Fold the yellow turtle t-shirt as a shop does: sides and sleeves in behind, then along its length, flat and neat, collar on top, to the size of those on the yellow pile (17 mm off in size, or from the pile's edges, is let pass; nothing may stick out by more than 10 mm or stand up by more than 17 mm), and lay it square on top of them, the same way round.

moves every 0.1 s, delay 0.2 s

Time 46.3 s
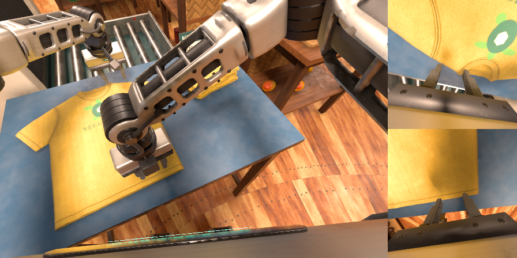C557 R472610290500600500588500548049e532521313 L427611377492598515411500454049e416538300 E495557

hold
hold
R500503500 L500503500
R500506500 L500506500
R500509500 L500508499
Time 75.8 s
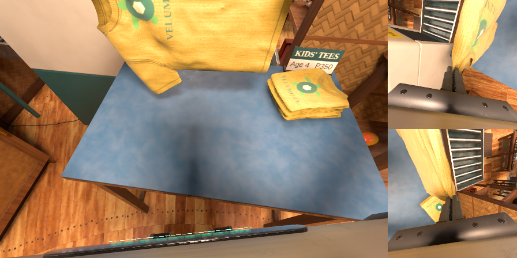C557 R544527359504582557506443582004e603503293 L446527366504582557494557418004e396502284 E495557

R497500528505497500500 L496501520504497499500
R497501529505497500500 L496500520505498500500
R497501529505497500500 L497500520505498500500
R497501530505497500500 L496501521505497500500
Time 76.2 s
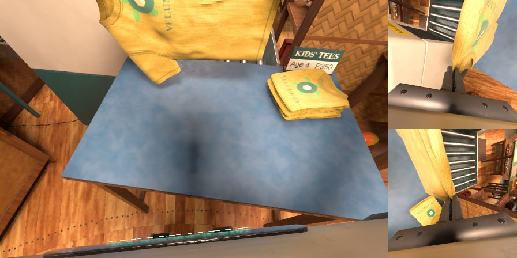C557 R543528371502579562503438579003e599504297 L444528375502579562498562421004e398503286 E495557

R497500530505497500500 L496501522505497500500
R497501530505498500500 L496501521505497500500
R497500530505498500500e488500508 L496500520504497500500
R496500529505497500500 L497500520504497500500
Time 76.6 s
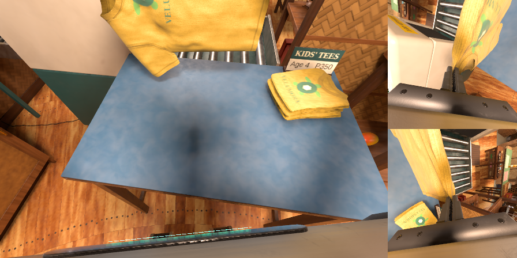C557 R542528384499574567500433574003e595506300 L443528384500574567500567426004e402504289 E495557

R497500528505497500500 L497500520505498500500
R497501527504498500500 L497501519505498500500
R497500526504498500500 L496501518504497500500
R497500525504498500500 L497500517504497500500
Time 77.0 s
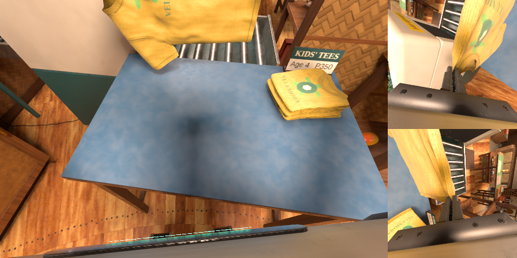C557 R540529396497570571497429570003e589506304 L441528392497570571503572430004e405505292 E495557

R497501523504498500500 L497500516504498500500
R497500520504498500500 L498500514503498500500
R498500517503498500500 L498500513503498500500
R499500514502499500500 L499501510
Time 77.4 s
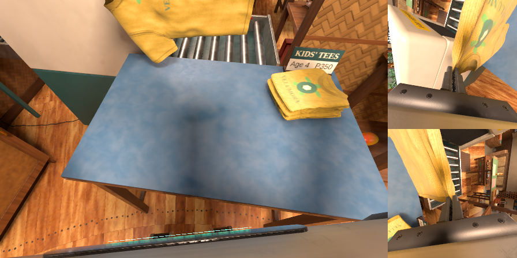C557 R539529407494566575495425566003e583508308 L440529399495566575505575434004e410507295 E495557

R499503505 L499504502
R500508495 L500507494
R501510490 L500510490
R502511489 L501511489
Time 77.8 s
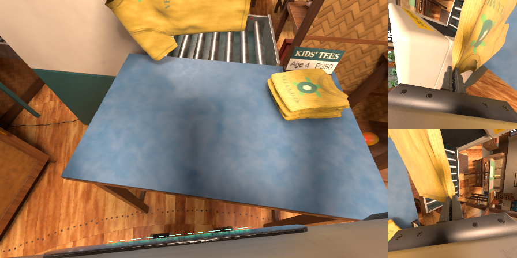C557 R538530410493565576494424564003e581510309 L440531401494565576506576436004e411508296 E495557

R501513488499499500500 L501513488499500500500
R501514486 L501513486
R502514486499500500500 L501514486499500500500
R502515485 L501515485
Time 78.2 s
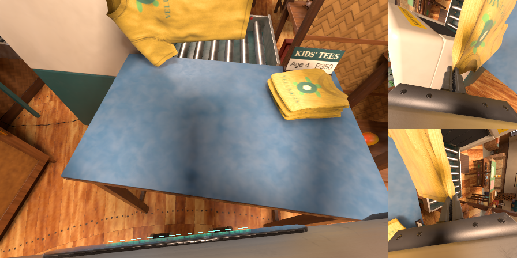C557 R538535406493565576494424565003e585511308 L440535397494565576506576435004e407509295 E495557

R501516484498500499500 L501516484498499500500e490502494
R501516484 L501517484e490500493
R501517483498500500500 L501516483498500500500
R502518482498500500500 L502517482
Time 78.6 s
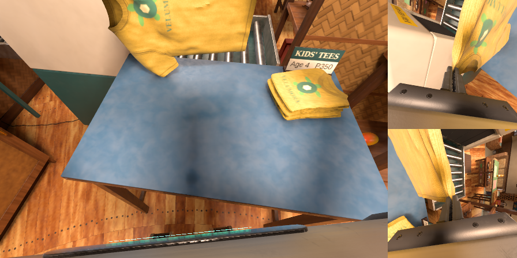C557 R539541399493566574494425566003e591513306 L441542390493567574506575434004e402510292 E495557

R502518482498500500500 L502518482498500499500
R502519482498500500500 L501519482498500499500
R502519481498500499500 L501520481497500500500
R502519480498500499500 L502520480
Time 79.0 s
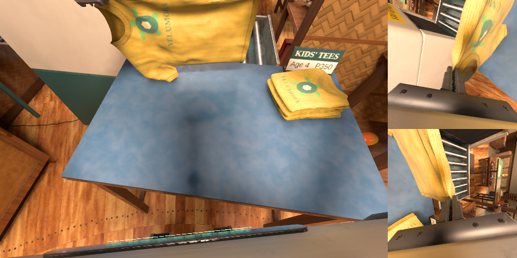C557 R540549392493568573494427568003e595516303 L442549383494568573506573432004e398512289 E495557

R502519480497500500500 L502519480498500500500
R502521480497500500500 L501520480497500499500
R501521480497500500500e509504493 L502520480497500499500
R502520479497500499500e507502494 L502520479497500500500
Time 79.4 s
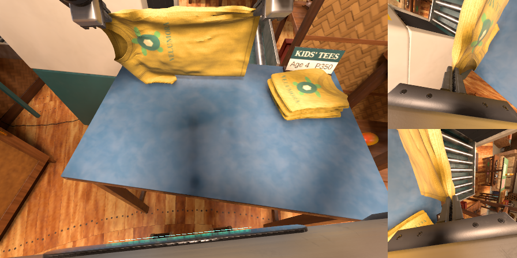C557 R541557383494571570494430571003e600519300 L442558374494571570506571429004e394515286 E495557

R502519479497500499500 L502521479497500500500
R502520479497500500500 L501521479496499500500
R502521479496500500500 L502520479496499499500
R502521478496500499500 L502520479496500499500
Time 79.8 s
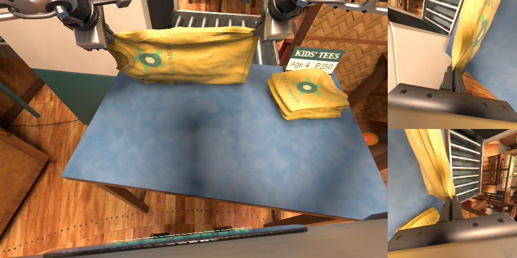C557 R541566374494574567493433574003e604520297 L443566365494574567506567426004e391517284 E495557

R502520478496500499500 L501521478496500500500
R502520479495500500500 L502520478496500500500e496502496
R502520479495500500500 L502520479495500500500
R502520479496500499500 L502519480495500499500
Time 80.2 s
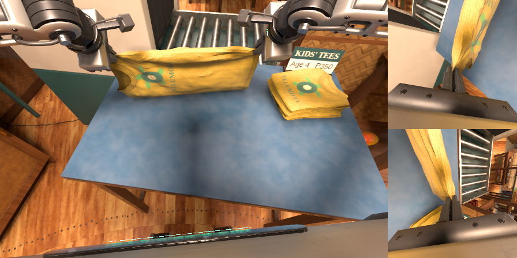C557 R542576364495578562493438578003e607524294 L444576355494578562507562422004e388520281 E495557

R501520480496500499500 L502520480495500499500
R501520480495500500500 L501520480496500500500
R502519480495500500500 L501519480496500500500
R502519481496499499500 L502519480496500499500
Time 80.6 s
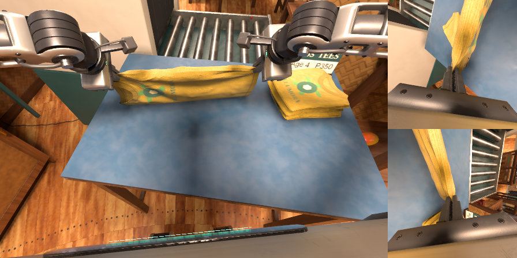C557 R543583356495581558493442581003e609526292 L445583347495582557507558419004e387522280 E495557

R502518482496499499500e503501497 L502518482496500499500
R502518482496500500500 L502518482496500500500
R502516483496500500500 L501517483496500500500
R501517483496500500500 L501517483496500500500
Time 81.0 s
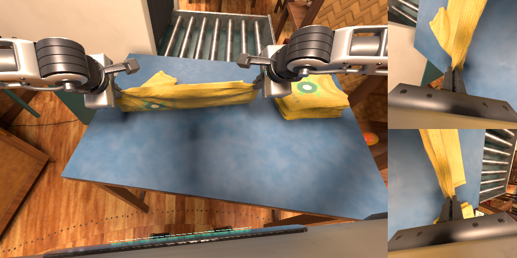C557 R544591348495585553492447584003e610528291 L446591339496585553508553416004e386526279 E495557

R501516484497500499500 L501516484496499500500
R501516485497500499500 L501515485496500500500
R501514486496500500500 L501514486497500499500
R501514486496500500500 L501514487497500499500
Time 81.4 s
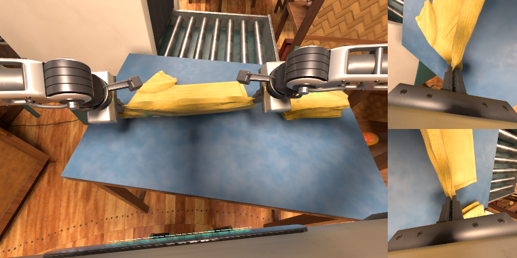C557 R544598341496587548492451587003e611530289 L446598332495588548508548413004e385529279 E495557

R501513487497500500500 L501513487497500500500
R502512488498500500500 L501512488497500500500
R501511489498500500500 L501511489
R501509491497500499500 L501509491498500500500e501501501
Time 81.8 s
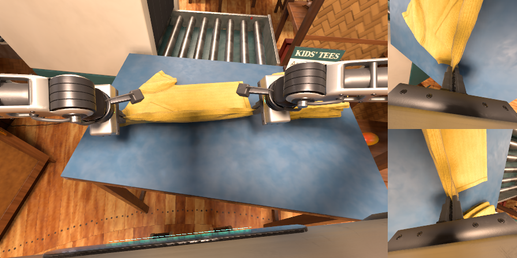C557 R545604335496590544492456589003e612532288 L447604326496590544508544411004e385531278 E495557

R500506495 L501505494498500500500
hold
R500500500 L500501500
hold
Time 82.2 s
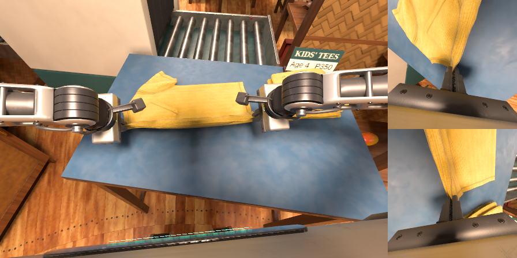C557 R545608332497591542492458590003e612534288 L447608323496591542508542410004e385533278 E495557

hold
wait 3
R501502497 L499502497
R501505494501500501500 L500504494
R501507491 L500506492
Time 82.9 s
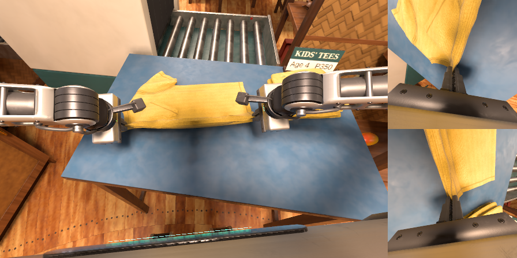C557 R545608332496591542492458590003e612534288 L447608323496591542508542410004e385533278 E495557

R501508490 L501507491
R501509490 L501509490
R501509489 L501509489
R501509488 L501509489
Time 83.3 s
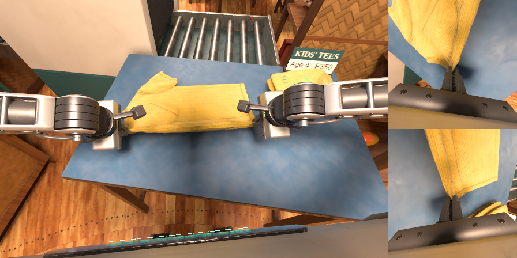C557 R545611329496590543492457590003e613536287 L447611320496591542508542410004e385535277 E495557

R501508488 L501509488
R501508489 L500508489
R501507490 L500507490
R501507491 L501506491
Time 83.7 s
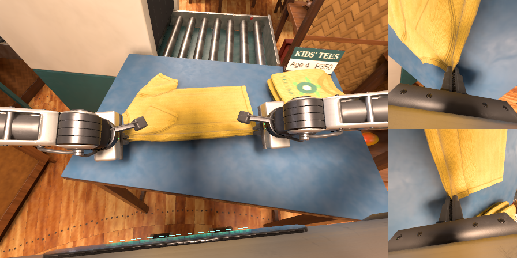C557 R546614324496590543492457590003e614538285 L448615315496591542508542410004e385537277 E495557

R501505493 L501505492
R501503496
hold
hold
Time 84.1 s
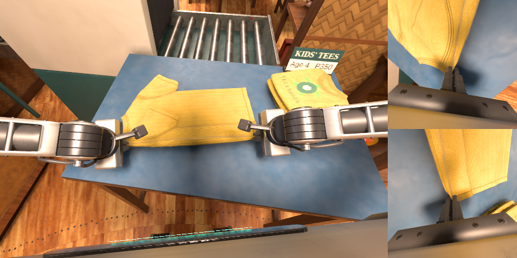C557 R546617320496590543492457590003e614539284 L448617312496591542508542410004e384539276 E495557

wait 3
R499500500499500499510 L500501500500500500510
R499499500499500499518 L500501499500500500518
L500500499
R500498500 L500498500
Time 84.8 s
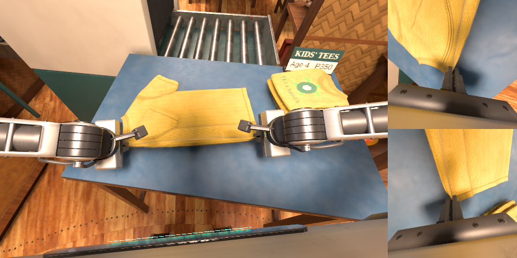C557 R546617320496590542492457590007e614539284 L448617312496591542508542410004e384540276 E495557

hold
R500499500500500500503 L500499499
R501498497499500500500 L501498496499500500500
R501496493497500500503 L501496493498500500506
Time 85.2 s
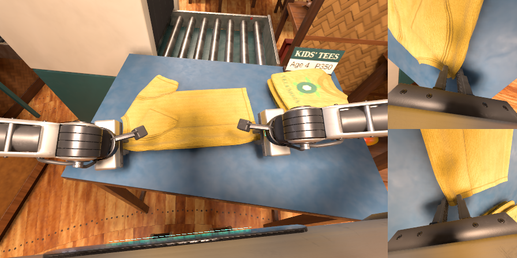C557 R546616320496591542492458590025e614539285 L448617311496591542508542410022e384540275 E495557

R501493490495500499500 L501492491496500499500
R500490490494500499503 L500490490494500499503
R500485491492500499500 L500486491491500500500e498484502
R501481493489500499500 L501481493489500500500
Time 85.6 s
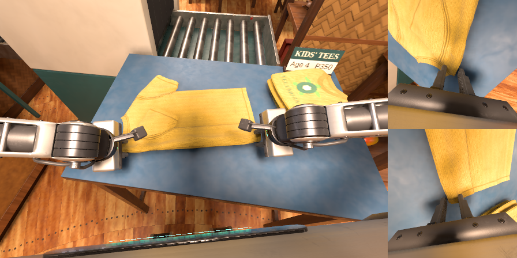C557 R546614317497593537491463592031e615537284 L448614308497592538509538408031e383538275 E495557

R501477497487500499500 L501477497487500499500
R500475501486501499506e498481507 L500475501486500499506
R499475504487501499500 L499475504487500499500
R499477506488500499500 L500477506488500499500
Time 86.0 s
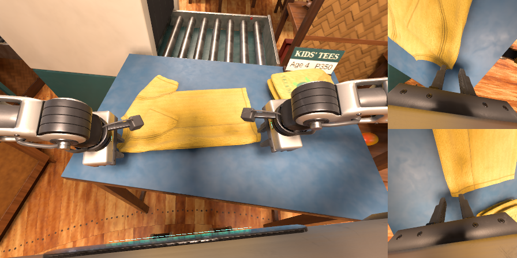C557 R547606315499598522491478597037e614531285 L448606306498598522509522403037e383530276 E495557

R499482506490500499500 L500482505490500499500
R499487505492500499500 L500487504492500499500
R499493502 L500493503
R500498501499500500503 L500497501499500500503
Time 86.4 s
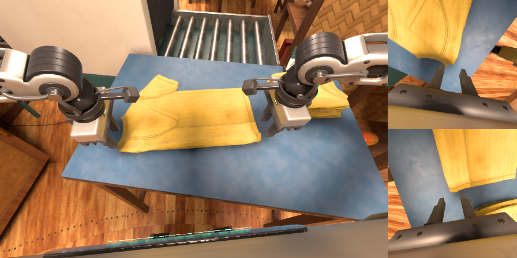C557 R546597317500600507491493599036e613527288 L448597308499600507509508401037e384526277 E495557

hold
R500500500
hold
hold
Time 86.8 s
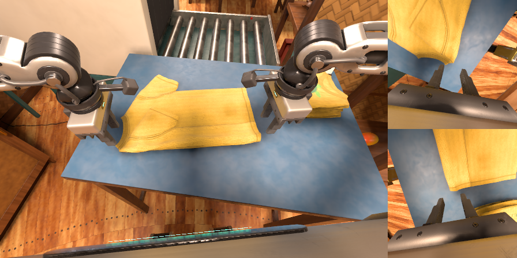C557 R546595318500600503491497600039e612526289 L448595309500600504509504400040e384525277 E495557

B501500495
B504500481
B508500463
R501501500 L501501501 B512499448
B513499442
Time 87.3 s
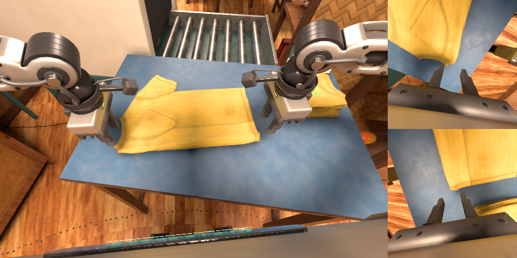C557 R546595318500600504491496600039e612526289 L448595309500600504509504400040e384525278 E495557

R501500500 L501500501 B512499446
B509500459
B505500477
R499500500 L499500499
